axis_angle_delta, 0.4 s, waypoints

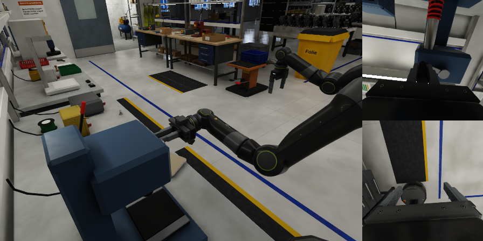R 643 -233 1098, 0 0 -100, 0 -100 0, 110. L 540 640 1169, 0 100 -1, -100 0 -4, 24. Camera 2 912 1578, 72 -49 -50, -58 -81 -4

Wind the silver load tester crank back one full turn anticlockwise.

right position: -0.1 -0.1 0.0; rotation: 0.70 -0.68 -0.21 0.2
left position: -0.5 0.1 6.2; rotation: 0.01 -1.00 0.01 40.9; gripper: 0.0
